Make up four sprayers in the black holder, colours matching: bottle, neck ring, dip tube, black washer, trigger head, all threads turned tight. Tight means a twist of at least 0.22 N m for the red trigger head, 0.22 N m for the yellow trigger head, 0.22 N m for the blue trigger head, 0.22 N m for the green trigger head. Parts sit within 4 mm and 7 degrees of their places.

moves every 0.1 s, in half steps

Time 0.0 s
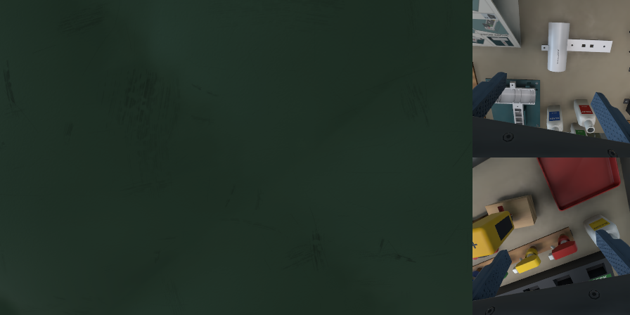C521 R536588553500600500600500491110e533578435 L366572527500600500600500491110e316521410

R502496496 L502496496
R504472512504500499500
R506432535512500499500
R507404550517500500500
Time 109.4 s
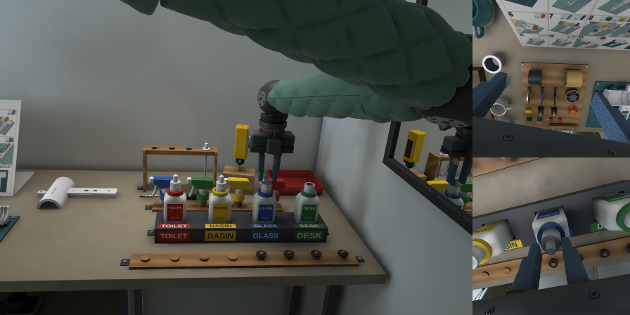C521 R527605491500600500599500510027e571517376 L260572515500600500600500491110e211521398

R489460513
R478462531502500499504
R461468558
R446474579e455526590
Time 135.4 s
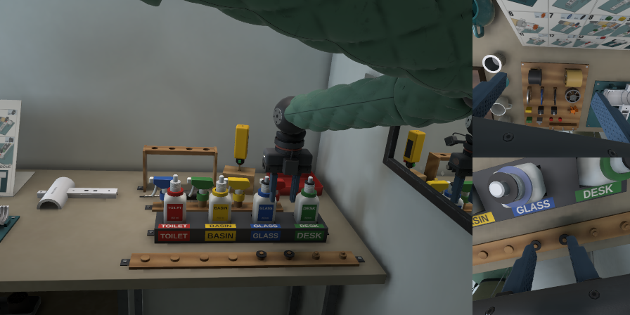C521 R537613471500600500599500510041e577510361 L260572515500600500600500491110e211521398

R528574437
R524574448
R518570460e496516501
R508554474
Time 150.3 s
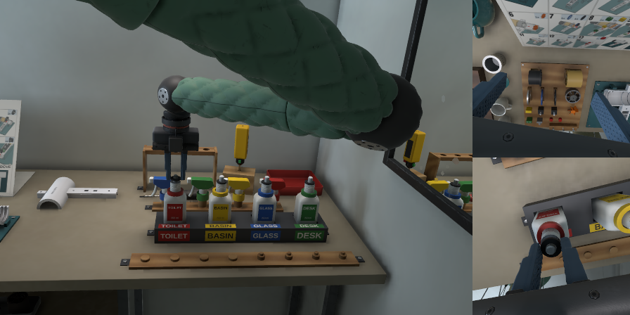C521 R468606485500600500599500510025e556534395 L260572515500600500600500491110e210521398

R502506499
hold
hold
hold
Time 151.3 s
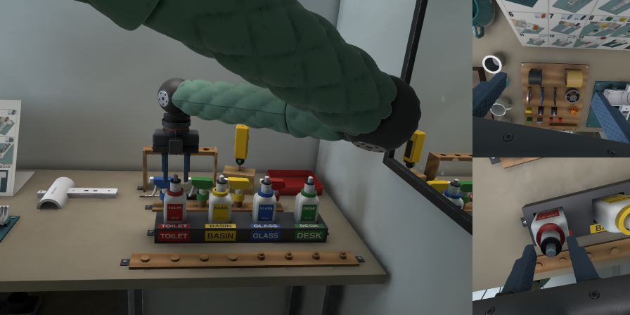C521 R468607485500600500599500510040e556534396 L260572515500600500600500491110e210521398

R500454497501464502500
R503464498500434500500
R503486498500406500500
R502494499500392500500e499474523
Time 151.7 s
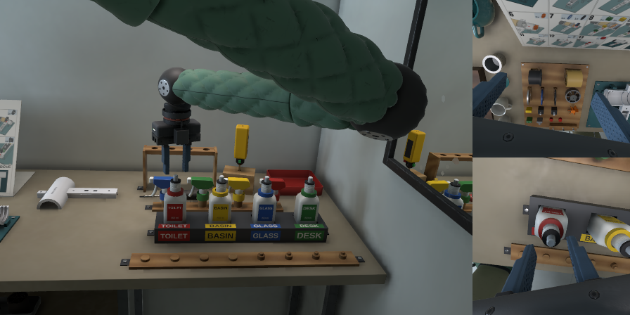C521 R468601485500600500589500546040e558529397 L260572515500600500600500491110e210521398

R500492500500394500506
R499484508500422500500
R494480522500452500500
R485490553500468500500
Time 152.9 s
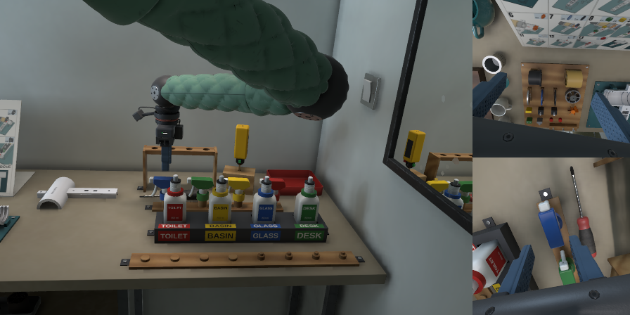C521 R456613520500600499495501600046e536531424 L260572515500600500600500491110e210521397

R502514499501490502500
R502508499501496502500
R502504499
hold
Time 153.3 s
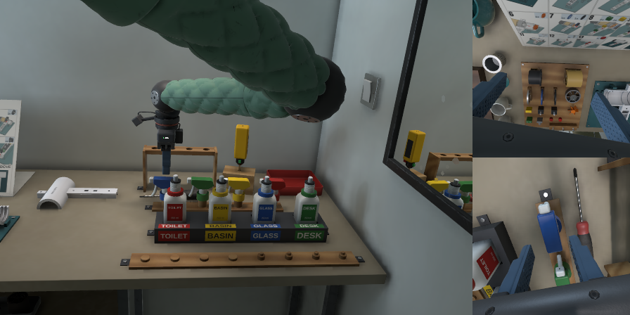C521 R456615520500600500489500599046e536532424 L260572515500600500600500491110e210521397

hold
hold
hold
R500514497
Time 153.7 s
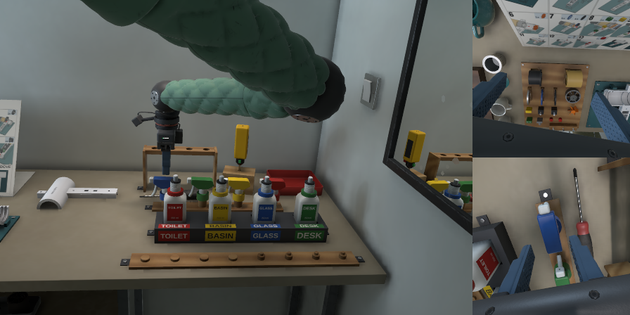C521 R456615520500600500489500599046e536532424 L260572515500600500600500491110e210521397

R500532497
R502544499
R503546498
R502534496
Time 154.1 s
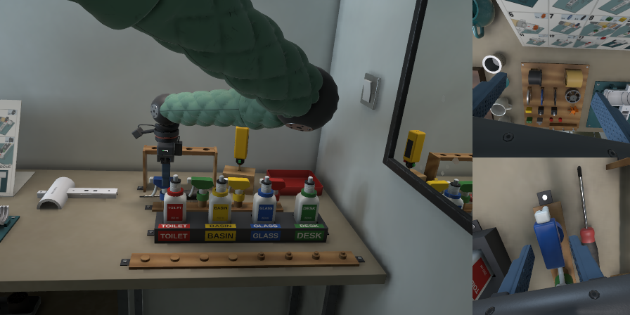C521 R456626520500600500489500599046e533536424 L260572515500600500600500491110e210521397

R503514498
R502502499
hold
R500498497500500500460
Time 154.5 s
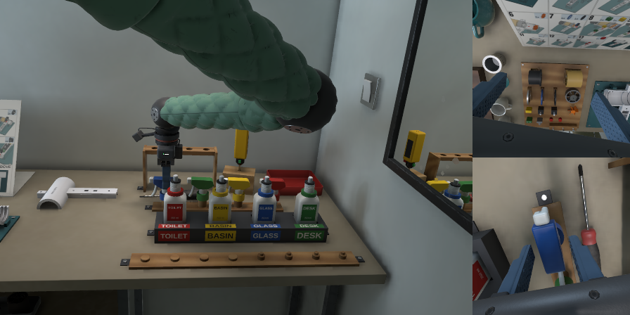C521 R456627520500600500489500599046e532537424 L260572515500600500600500491110e210521397

R500498497500500500460
R502498499500500500460
R502498499500500500477
R500494497
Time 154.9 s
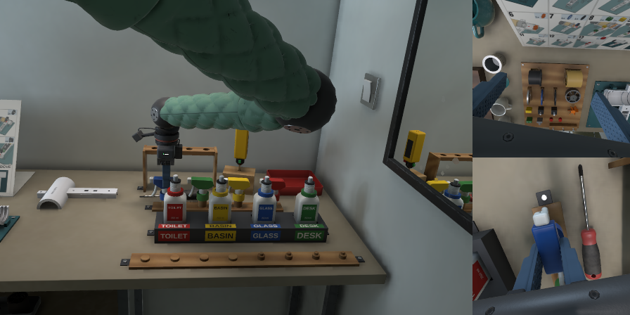C521 R456627520500600499489501599023e532537424 L260572515500600500600500491110e210521397

R500480497
R505460496
R514430492e515470507
R528408487500498500500e529458499
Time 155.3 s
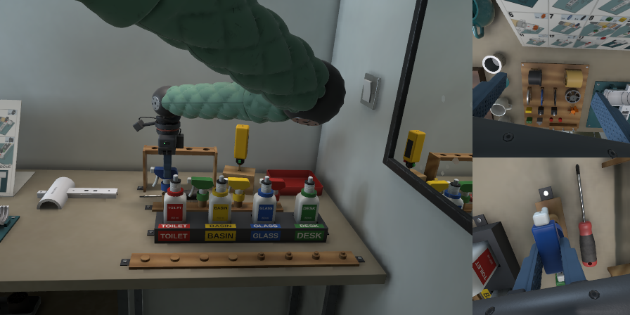C521 R458616520500600500489500599023e536533424 L260572515500600500600500491110e210521397

R549406479500494500500e541454485
R572414470500494500500
R583428464500494500500
R589434462498494501500
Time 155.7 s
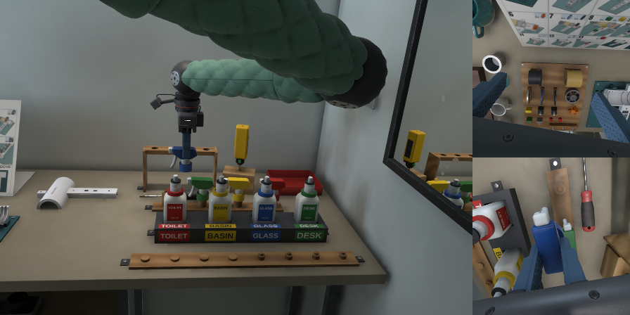C521 R473599513500600500484500599023e549522415 L260572515500600500600500491110e210521397

R589442462498494501500
R592444460500494500500
R595448457500494500500
R597452456500496500500
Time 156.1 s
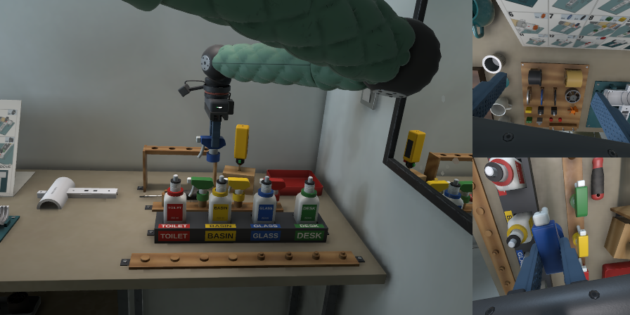C521 R491588506500600500481500598023e561514402 L260572515500600500600500491110e210521397

R600456457500496500500e541460445
R601460455500494500500
R601464455498494501500
R598472458498494501500
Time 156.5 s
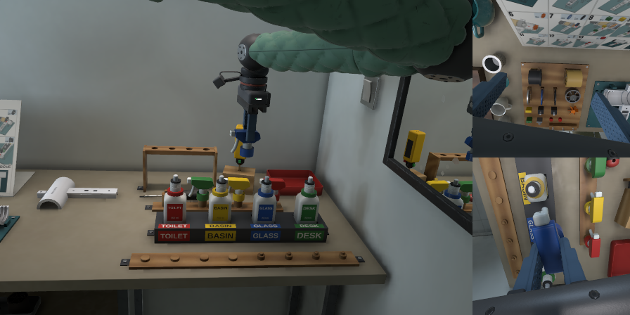C521 R515579496499600500476500597023e572504385 L260572515500600500600500491110e210521397

R583484464499494498500
R566494471499494498500
R537504483500496500500
R512510493
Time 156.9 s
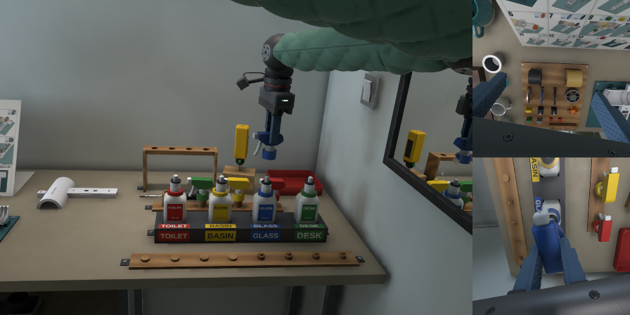C521 R527579491499600500473500596023e576501376 L260572515500600500600500491110e211521398

R502510499
R499506498
hold
hold
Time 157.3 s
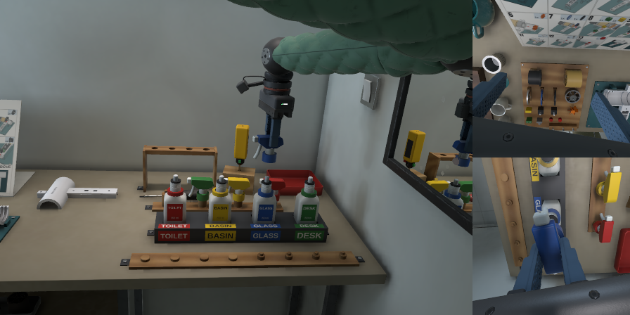C521 R527581491500600500473500596023e576501376 L260572515500600500600500491110e211521398

hold
hold
hold
R497498500
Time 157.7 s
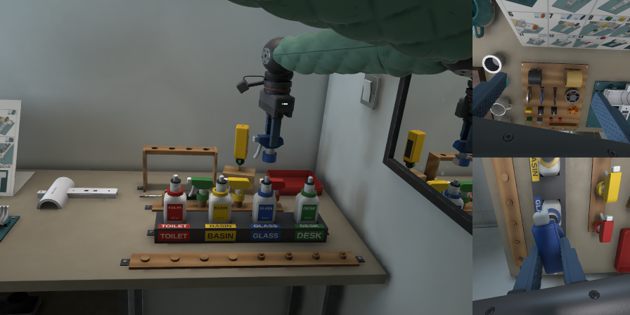C521 R527581491500600500473500596023e576501376 L260572515500600500600500491110e211521398

hold
R499496498
hold
hold
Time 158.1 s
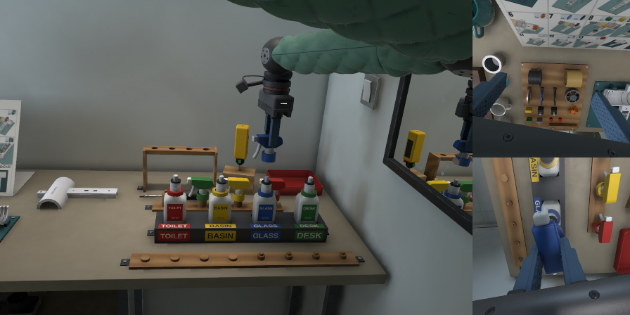C521 R527580491500600500473500596023e576501376 L260572515500600500600500491110e211521398

R500516497
R500538497
R500552497e490518520
R502554499
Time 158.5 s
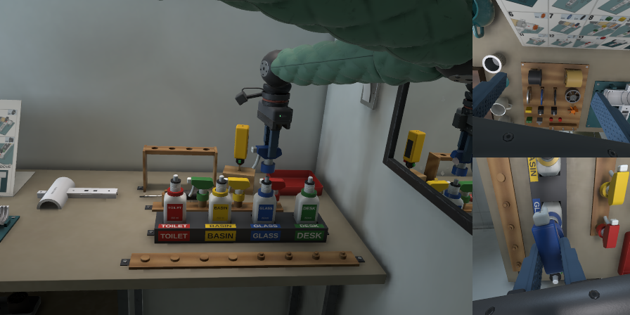C521 R527588491500600499473500596023e575503377 L260572515500600500600500491110e211521398

R500542497
R500528497
R500514497
R499510498
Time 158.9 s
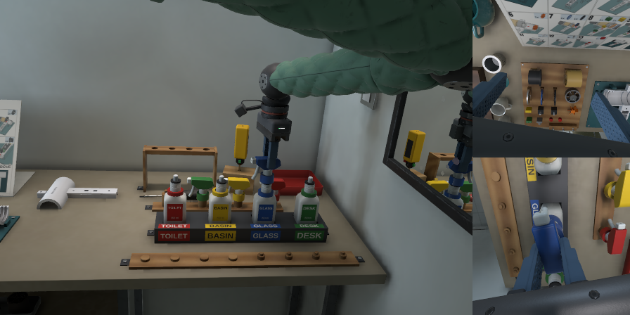C521 R527595491500600499473500596023e574506378 L260572515500600500600500491110e210521398

R500506497
R500506497
R500504497
R500504497
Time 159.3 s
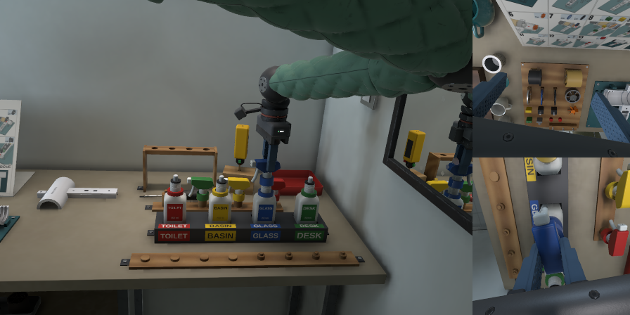C521 R527597491500600500473500596023e574506378 L260572515500600500600500491110e211521398

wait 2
R500498497
hold
R500498497502504499500
R500498497500524500500
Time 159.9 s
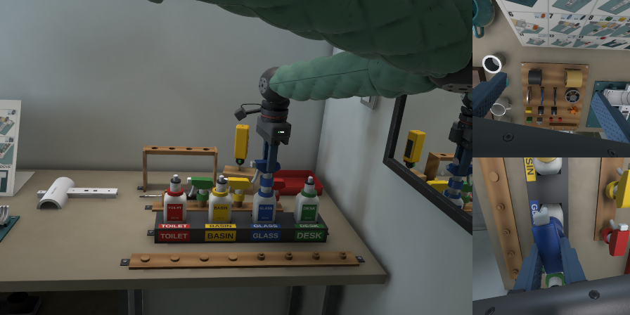C521 R527598491500600500474500597023e574507378 L260572515500600500600500491110e211521398

R502498499500550500500
R500498497500578500500
R500498497500598500500e494508512
R500498497499606498500
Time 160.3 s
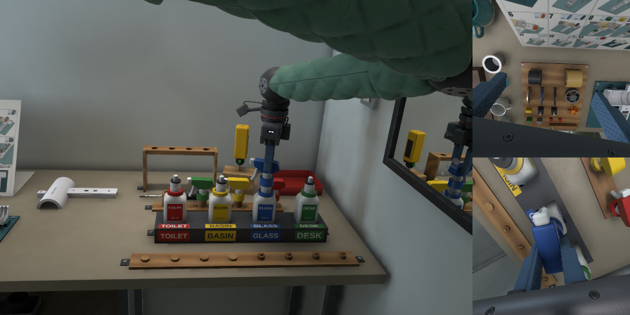C521 R527598491499600500529500596023e574507378 L260572515500600500600500491110e211521398

R500498497499608498500
R500498497499608498500
R500498497500610500500
R500498497500610500500e492514513
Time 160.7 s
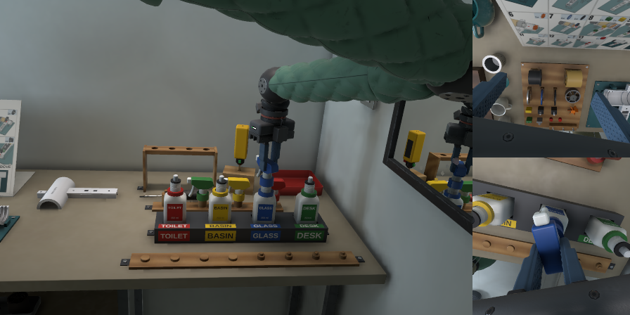C521 R527598491500600501590500543023e574510377 L260572515500600500600500491110e210521398

R500498497497610500500
R500498497497610500500
R500498497500610500500
R500498497500610500500e493512510
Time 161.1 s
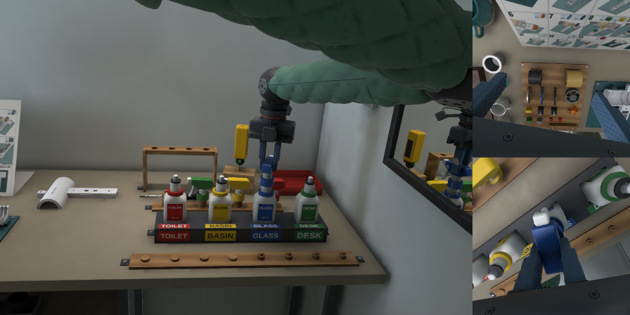C521 R527598492500600500596500473023e573512376 L260572515500600500600500491110e211521398

R500498497498612501500
R500498497498610501500
R500498497500602500517
R499498496500564500500
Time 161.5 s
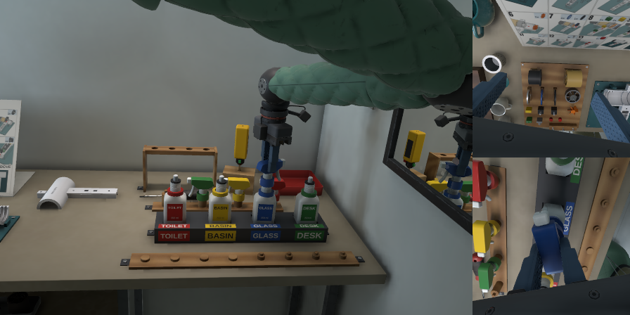C521 R527598491500600501537500407029e573513376 L260572515500600500600500491110e211521398

R500498497498522501500
hold
R499492498500498500500
R500468497500484500500
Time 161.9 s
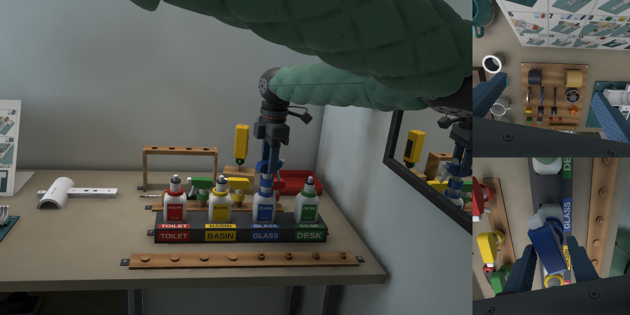C521 R527598491500600500528500404040e573514376 L260572515500600500600500491110e211521398

R500448497500464500500e503480510
R500458497500434500500
R500482497500408500500
R500494497500396500500
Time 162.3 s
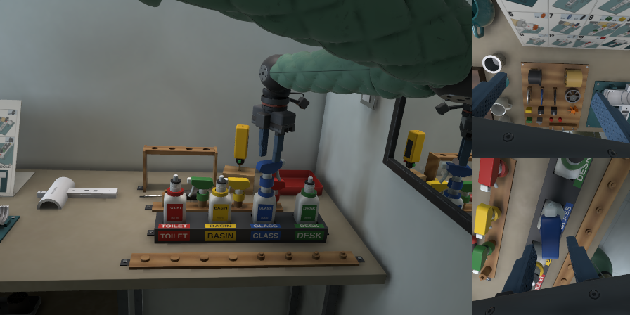C521 R527590491500600500568500427040e574510376 L260572515500600500600500491110e210521398

R500496500500392500500
R500498500500392500500e496496518
R500498497500394500500
R500496497500394500500
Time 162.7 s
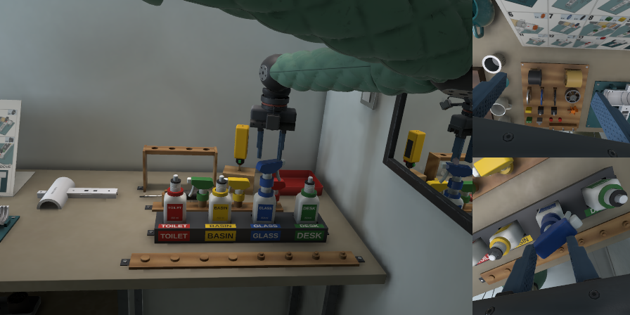C521 R527590491500600500600500499040e574508376 L260572515500600500600500491110e211521398

R500498497500392500500
R500498497500390500500
R500498497500392500500e496496515
R500496497500392500500
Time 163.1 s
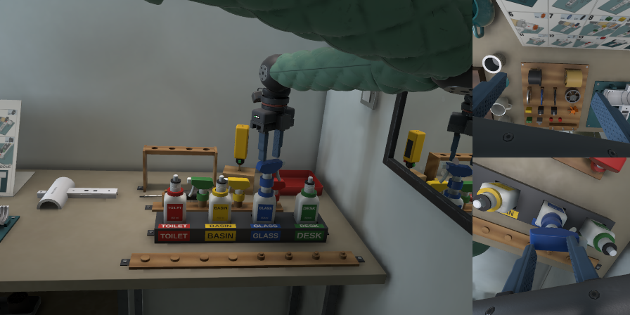C521 R527590491500600500576500565040e574506377 L260572515500600500600500491110e210521398

R500498497500392500500
R499500498500394500500
R499506498500400500500
R499526498500424500500e491508519
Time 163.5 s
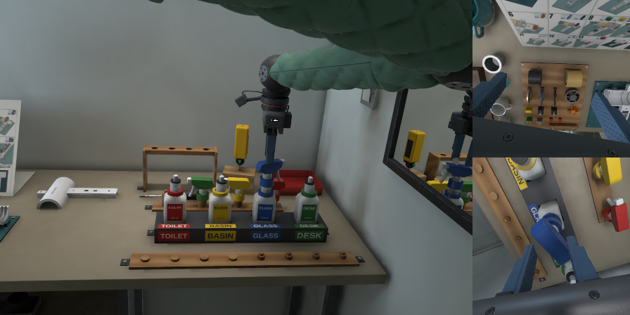C521 R527591491500600500496500600040e574506377 L260572515500600500600500491110e211521398

R500544497501452502500
R500534497500476500500
R500514497500494500460
R502498499500524500500
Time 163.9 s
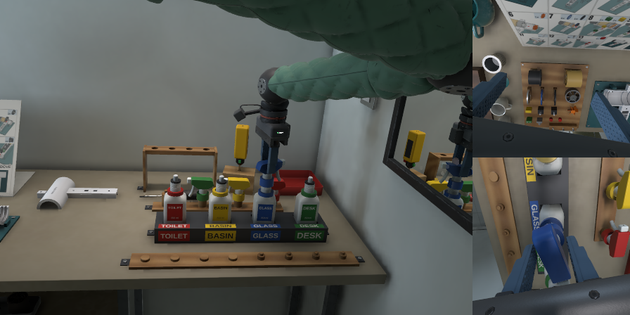C521 R527598491500600499473500596040e574507378 L260572515500600500600500491110e211521398

R500496497500552500500
R499498496502578499500
R500498497502598499500
R500498497500608500500e492512513
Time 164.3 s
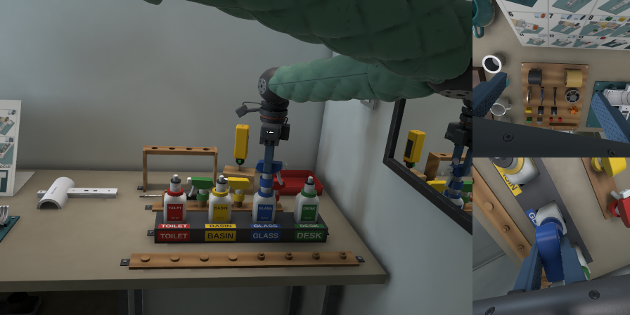C521 R527598491500600500528500596023e574509377 L260572515500600500600500491110e210521398

R499498498500610500500
R499498498500608500500
R500498497500610500500
R500498497501610502500e494512512
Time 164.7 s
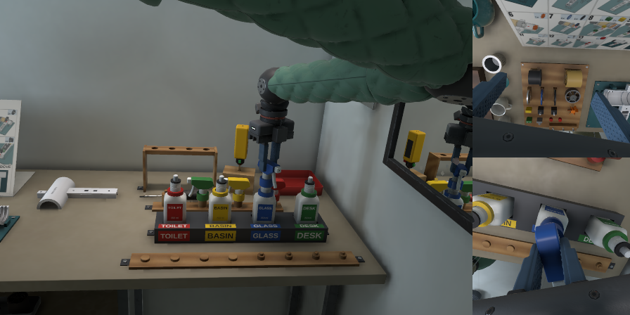C521 R527598491500600500590500543023e573511377 L260572515500600500600500491110e211521398

R500498497500608500500
R500498497500610500500
R500498497500612500500
R500500497500612500500e491514512
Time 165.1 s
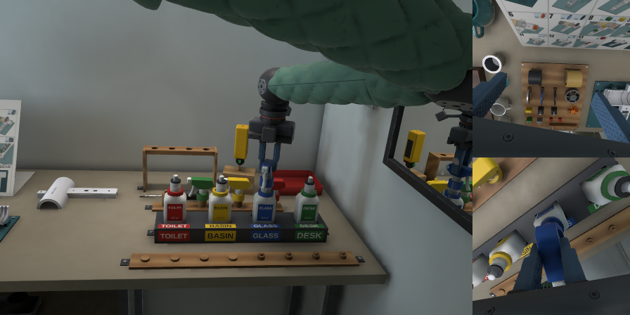C521 R527598491500600500596500473023e573512376 L260572515500600500600500491110e210521398

R500498497500610500500
R500498497500608500500
R500498497500602500517
R500498497500566500500
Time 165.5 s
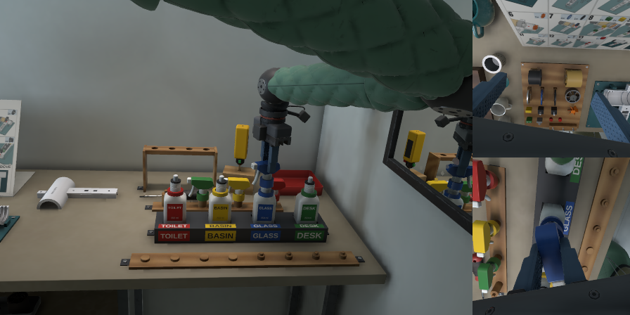C521 R527598491500600500537500407029e572514376 L260572515500600500600500491110e211521398

hold
hold
R500494497500498500500
R500470497500484500500
